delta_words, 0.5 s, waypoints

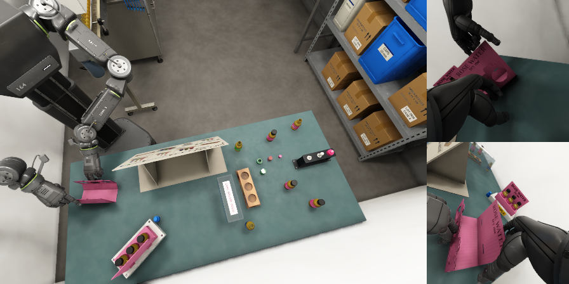R -550 748 84, 0 100 -6, 82 -3 -58, 61, tips 13 -11 103, 13 89 104, 5 36 62, -8 34 56, -18 33 50. L -515 830 186, 1 98 -21, -6 21 98, 30, tips 13 -18 104, 20 -60 105, 5 -61 105, -8 -34 56, -18 -33 50. Base. Camera 853, -1 93 38, 100 1 0

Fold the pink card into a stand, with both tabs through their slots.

R right 1 up 1 away 5 tipaway 0 close 1t500501500i500501500m500500499r500500500l500500499 L near 1 open 1t500500500i500500500m500499501r500500500l500500500 B500500500
